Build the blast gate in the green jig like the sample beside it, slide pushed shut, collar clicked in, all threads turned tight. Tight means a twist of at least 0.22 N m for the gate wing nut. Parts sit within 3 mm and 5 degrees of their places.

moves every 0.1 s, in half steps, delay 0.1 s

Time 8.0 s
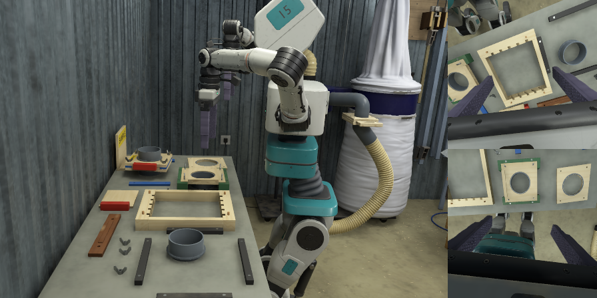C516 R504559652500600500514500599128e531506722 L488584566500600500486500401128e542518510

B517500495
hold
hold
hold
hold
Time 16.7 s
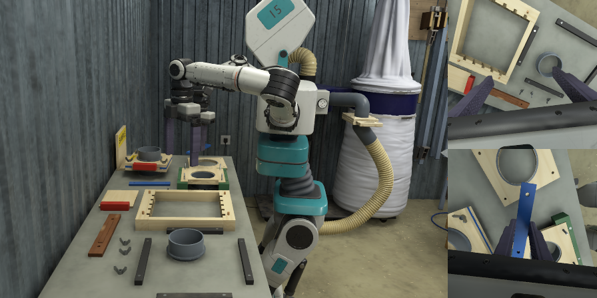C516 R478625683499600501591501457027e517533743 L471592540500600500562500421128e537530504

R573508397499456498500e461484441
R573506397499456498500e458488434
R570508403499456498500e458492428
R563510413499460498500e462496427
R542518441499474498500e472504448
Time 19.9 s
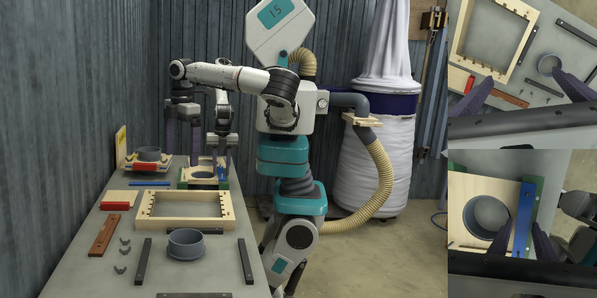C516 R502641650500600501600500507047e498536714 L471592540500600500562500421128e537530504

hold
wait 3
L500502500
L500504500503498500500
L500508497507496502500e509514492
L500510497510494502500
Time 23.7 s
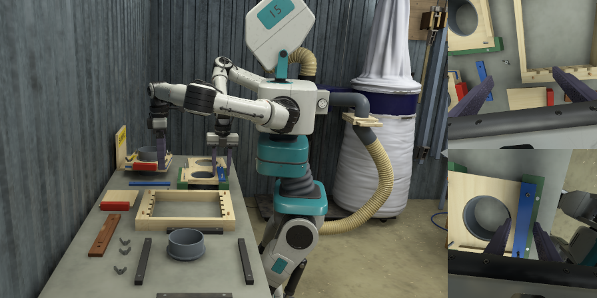C516 R502641650500600501600500507047e498535714 L447615603503600505512505401128e485545535

L491496495491502505500e501482510
Le500492506
hold
hold
R500480500
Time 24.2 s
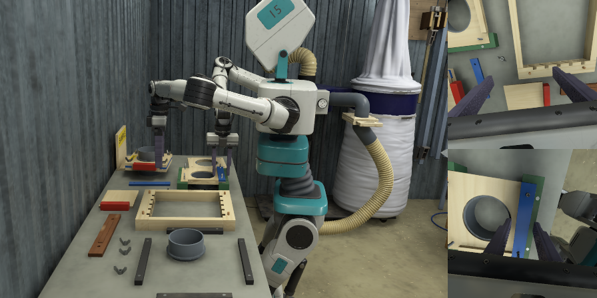C516 R502641650500600501600500507047e498535714 L445614602500600500511500401128e484541538

R501458504 L498502501500500500460
R502440524 L494512515500500500460
R504434549 L487526532500500500460
R507450580 L480540548
R509472604 L475548557501500502460
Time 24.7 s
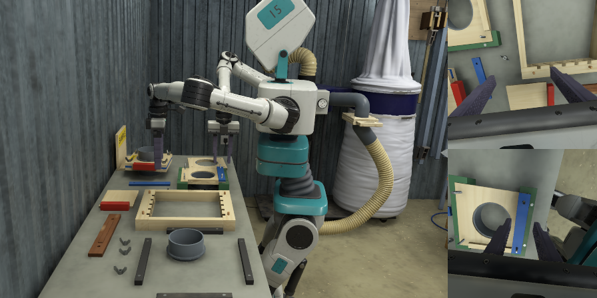C516 R502628657500600501600500507047e504529722 L443618607501600500511500401107e482542542

R511484616e583506615 L473552562501500502460
R511484616e597514609 L475552563500500500460
R511484616e606526602 L475552563498500501460
R511484616502500499500e615534591 L473552562500500503469
R509484617e621544579 L473552562
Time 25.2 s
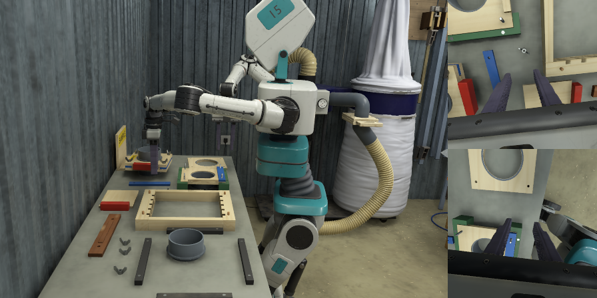C516 R505623688500600500600500507047e529532753 L436632624501600499511499401039e475549559

R510484614502500499500e619568567 L473552562
R511484616e616580551 L473552562
R511484619 L475550560
R508484619 L479540549
R509484617 L485528536
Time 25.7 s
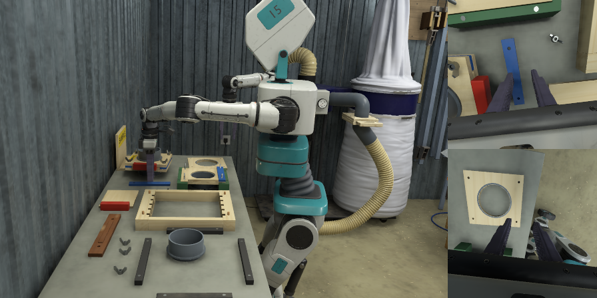C516 R508618723500600499600500507047e567555770 L429647641501600499511499401038e473562584

R510484612 L491514518
R508484600 L497504505
R506488576
R504492551
R502496527
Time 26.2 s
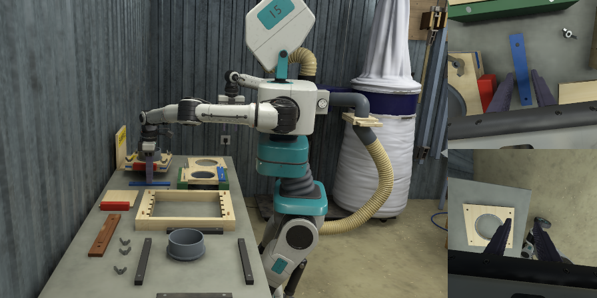C516 R511614744500600499600500507047e579564769 L428649643500600500511500401038e474564587

hold
R500500503500500500500
hold
hold
L501508502
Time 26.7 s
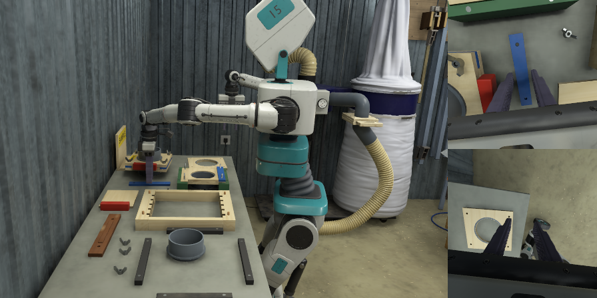C516 R511614747500600500600500507047e580565769 L428649643500600500511500401038e474564587

L501518502502500499500
L501520502
L500516500
L500510500
hold
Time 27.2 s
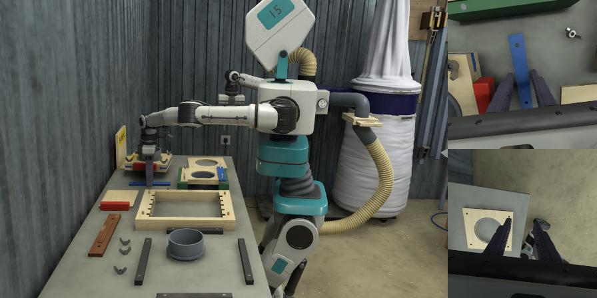C516 R511614747500600500600500507047e580565769 L428653643500600500511500401038e474566587

hold
L500500500500502500461
hold
hold
hold
hold
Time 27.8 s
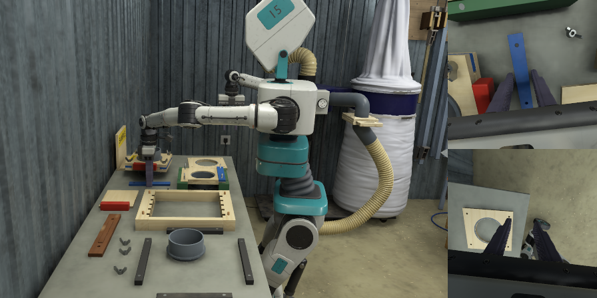C516 R511614747500600500600500507047e580565769 L428653643500600500510500400036e474566587

hold
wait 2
L500476500
L501450502500496500500
R500500500 L513422503500482500500
L530408501500466500500
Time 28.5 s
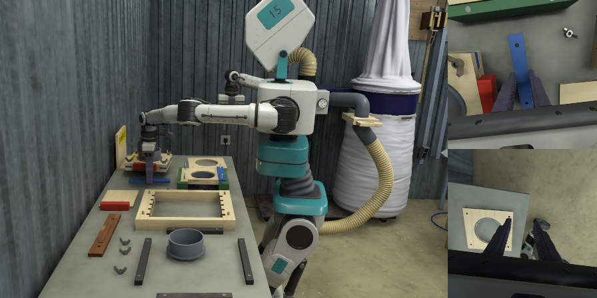C516 R511614747500600500600500507047e580565769 L428646644500600500513500401027e473560585

L551422504499440498500e503434469
L568448506499418498500
L576468507499408498500
L576476507500404497500
L577480508502404499500
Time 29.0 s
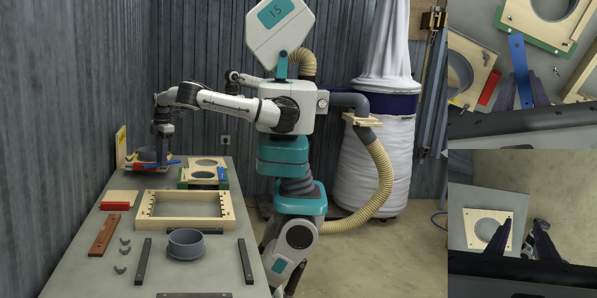C516 R511614747500600500600500507047e580565769 L444630645499600500572500430027e474546577

L575482508500406500500e511458491
L572490508499412498500e512460498
L565502506500420497500e508472501
L539522503502450499500
L515534503502480499500
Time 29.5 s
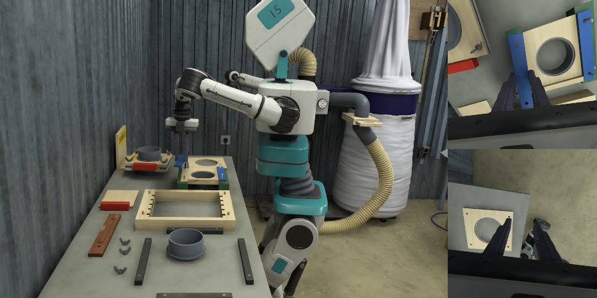C516 R511614747500600500600500507047e580565769 L463628647500600500600500503027e476538577

L503526500
hold
L500500500
hold
hold
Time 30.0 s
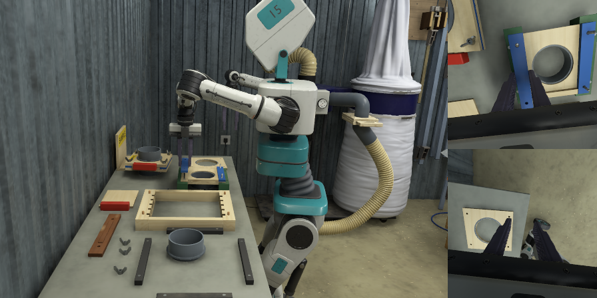C516 R510614747500600500600500507047e580565769 L464632647500600500600500507027e476539577

hold
L498506501498500501500
L498514501
L500520500
L500520500
L500522500
L500524500
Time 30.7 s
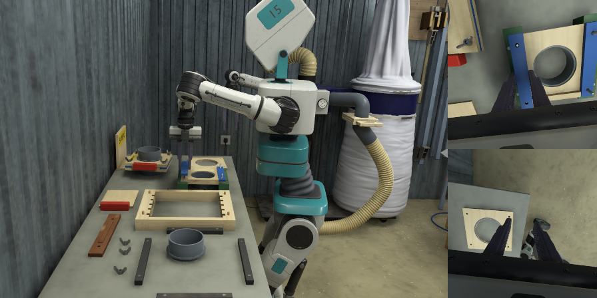C516 R511614747500600500600500507047e580565769 L464636647500600500600500507027e475542578

L500524500
L500522500
L500512500
hold
L500502500499500498500
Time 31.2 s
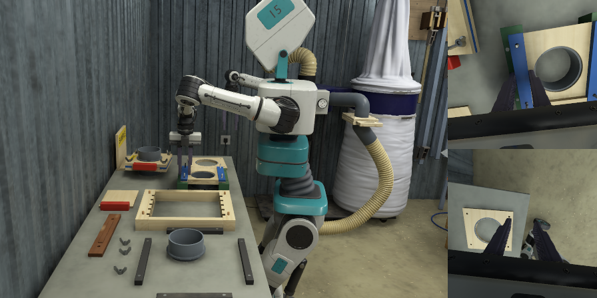C516 R511614747500600500600500507047e580565769 L464641647500600500600500507027e475544579

hold
hold
L502502499500500500520
hold
hold
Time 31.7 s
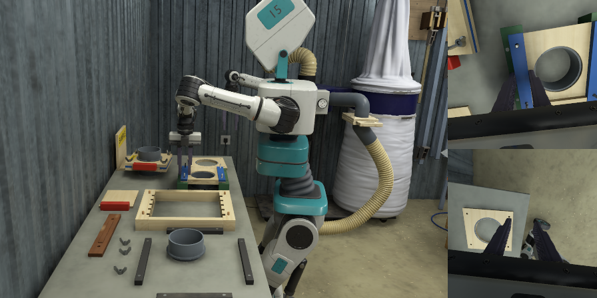C516 R511614747500600500600500507047e580565769 L464641647500600500600500507027e475544579

hold
hold
hold
L498480501
L496458498500502500500
L482444479500514500500
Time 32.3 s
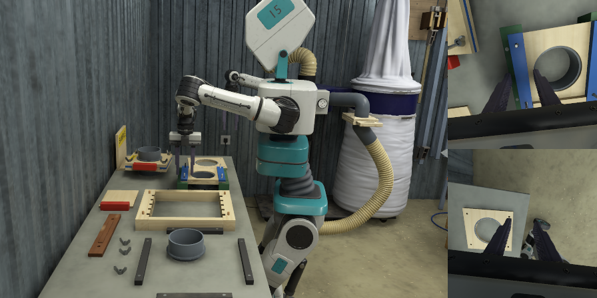C516 R510614747500600500600500507047e580565769 L464638647500600500600500507047e475542578

L466444456500528500500
L446466433500544500500
L432492416499554498500
L427504410499558498500e503516438
L427506410500560500500e505516441
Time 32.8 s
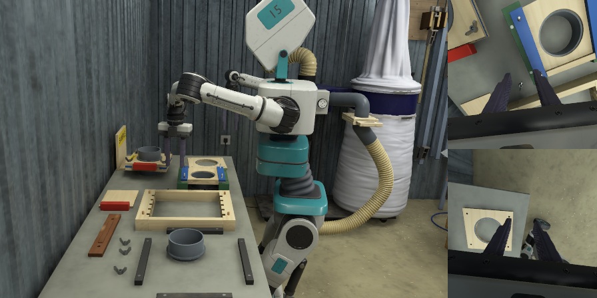C516 R511614747500600500600500507047e580565769 L451629631501600500596499471047e476542562

L427506410498562501500e508518444
L426506408498562501500e507520452
L424504410500560500500e506520461
L427504410500560500500
L427506410498562501500
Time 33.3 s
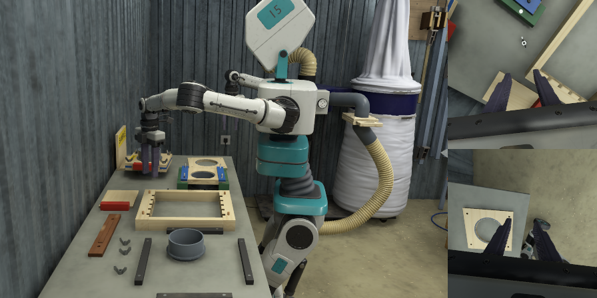C516 R510614747500600500600500507047e580565769 L430631606501600500565500424047e478548549

L427506410498562501500
L427506413500560500500
L432512416500558500500
L449536439500544503500
L468558462500526503500
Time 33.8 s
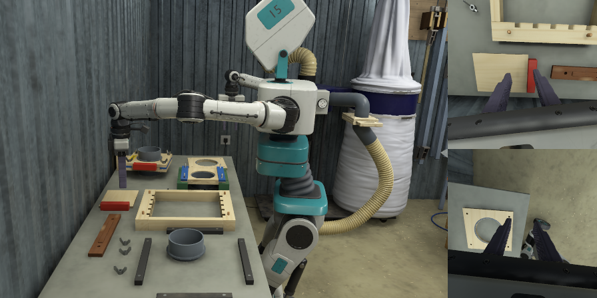C516 R510614747500600500600500507047e580565769 L411634582501600501516500401047e477556548

L484556484498514501500
L495542497
R500500500 L498524501
hold
hold
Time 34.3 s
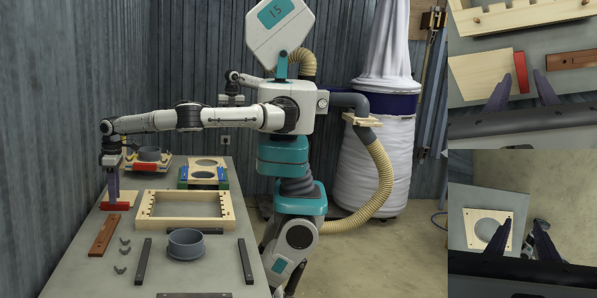C516 R510614747500600500600500507047e580565769 L409645579501600500507500400047e476562550

hold
hold
L501510502
L503522500
L501528502
L500524500
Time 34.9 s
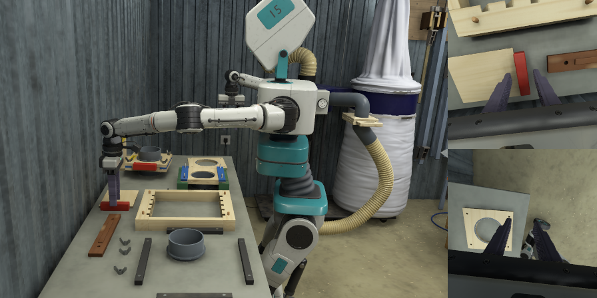C516 R510614746500600500600500507047e580565769 L409648579500600500507500400047e476563551

L500514500
hold
hold
L500500500501498502460
L500500500501498502460
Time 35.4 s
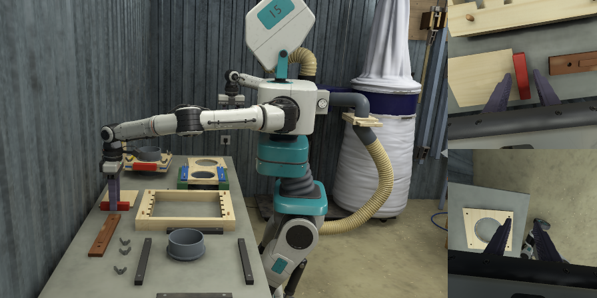C516 R510614746500600500600500507047e580565769 L409650579500600500507500400047e476564551

L500500500500500500460
L500500500500500500460
L500500500500500500477
hold
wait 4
L500478500
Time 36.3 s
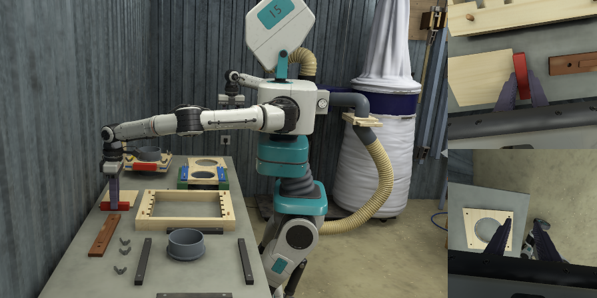C516 R510614746500600500600500507047e580565769 L409650579500600500508500400023e476564550

L503452503
L512422511500492500500
L526408522500480500500e510442478
L554428546502458499500e515442474
L582460567502440499500
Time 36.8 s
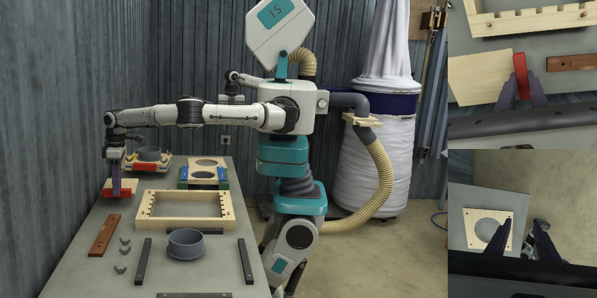C516 R510614746500600500600500507047e580565769 L413633583499600500519500402023e478552545

L595482577500432497500
L597488578502430499500
L596492581502428499500
L596492581503426497500
L595492585503426497500e496470527
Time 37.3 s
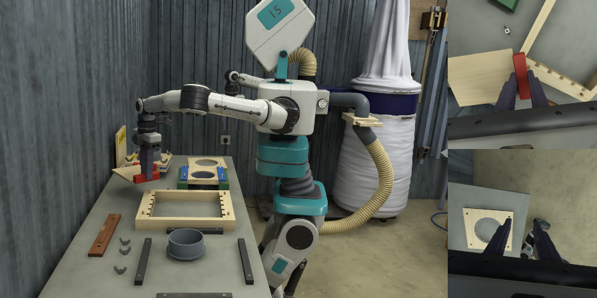C516 R510614746500600500600500507047e580565769 L439629604499600499575500434023e480544544

L592492588502424499500
L587490589502418499500
L583490593503414500500
L575490596503410500500e493470579
L568488600502408499500e498466591
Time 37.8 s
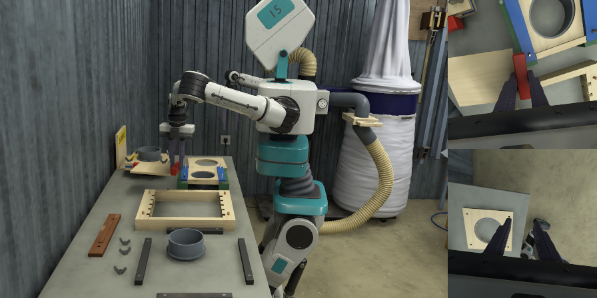C516 R510614746500600500600500507047e580565769 L463627628500600500600500503023e478536561

L555488600500406500500
L544488596501406502500
L536490595501408502500
L526488596501408502500
L523488596501406502500
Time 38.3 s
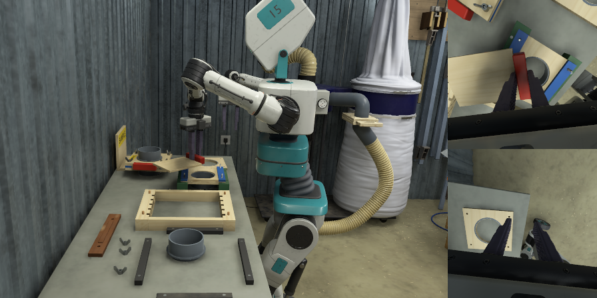C516 R510614746500600500600500507047e580565769 L475624652500600499568500574023e479531582

L520494593501410502500
L517520580501422502500e528506583
L514546561501438502500e522518570
L508554535501466502500
L502546512e494530515
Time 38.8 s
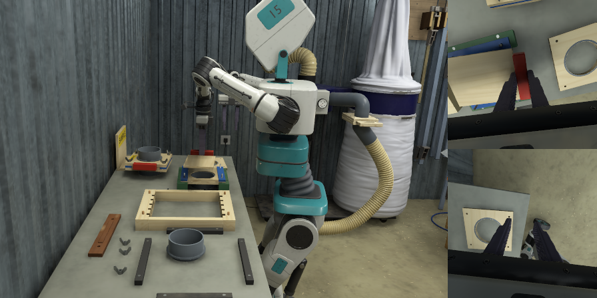C516 R510614747500600500600500507047e580565769 L481629676500600500495500600023e486533607

L499526498500498500500
hold
hold
hold
hold
L503502500500500494500
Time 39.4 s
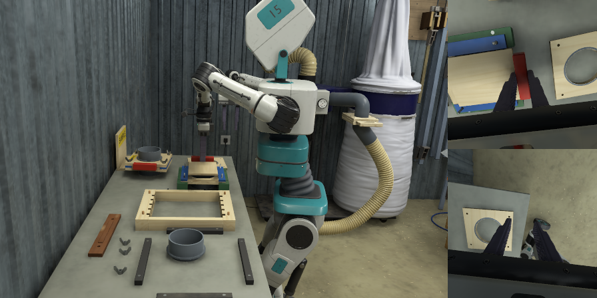C516 R510614747500600500600500507047e580565769 L481634676500600500493500600023e485536608

L504504499501500489500
L502508499
L500510500
L497508500
L494504500
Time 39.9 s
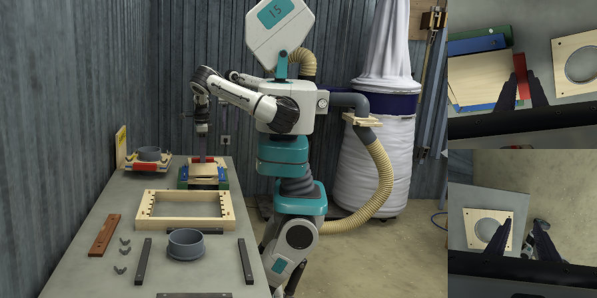C516 R510614746500600500600500507047e580565769 L481636676505600501493500600023e484539607

L497504500500500503500
L500508500498500507500
L503508500498500507500
L503508500498500504500e498508501
L500504497500500503500
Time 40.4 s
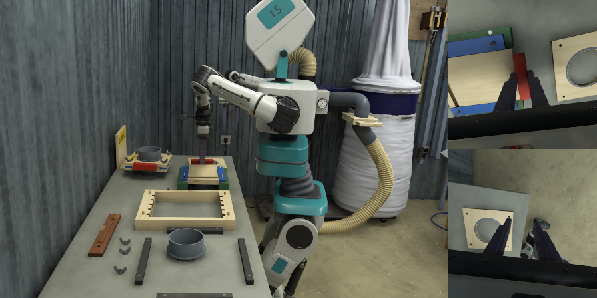C516 R511614747500600500600500507047e580565769 L481638676501600500493500600023e485538608

hold
hold
hold
L500500497
L501500492
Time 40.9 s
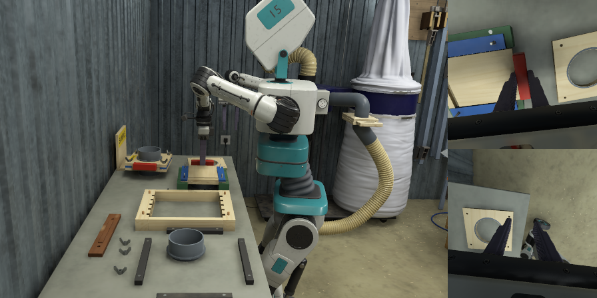C516 R510614747500600500600500507047e580565769 L481638676500600500493500600023e484539607

L501498486
L501498486
hold
hold
hold
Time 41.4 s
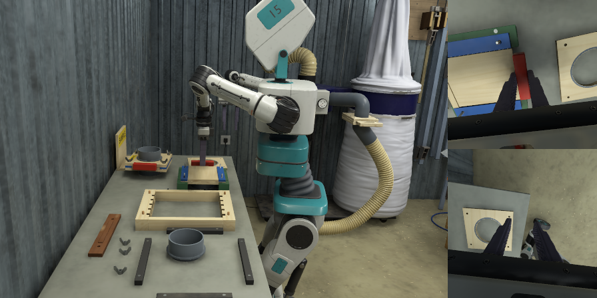C516 R510614747500600500600500507047e580565769 L481638673500600500493500600023e483538605

hold
hold
L502500499
hold
hold
hold
L500500500500500500521
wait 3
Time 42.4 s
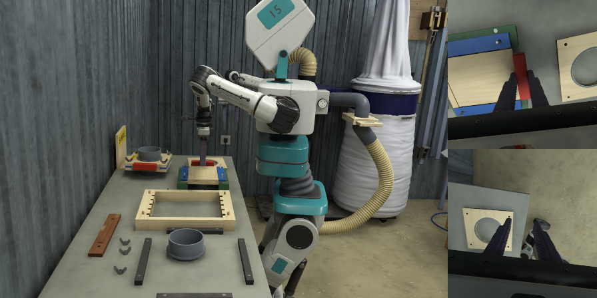C516 R510614746500600500600500507047e580565769 L481638673500600500493500600023e483538605

hold
hold
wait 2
R497514490500500500517 L500478497
R491530476500498500500 L501458489
R486546465 L500454453
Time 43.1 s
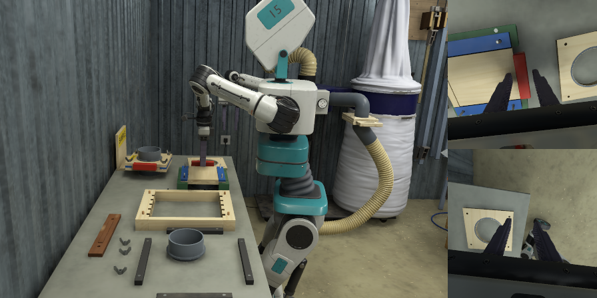C516 R510616745500600500600500507047e579564769 L481635673500600500493500600044e484535603

R484556459500496500500 L498464413
R483560454 L496472389
R481560453501496502500 L498478379
R483562454498496501500 L500482375
R483562454498496501500 L498482374
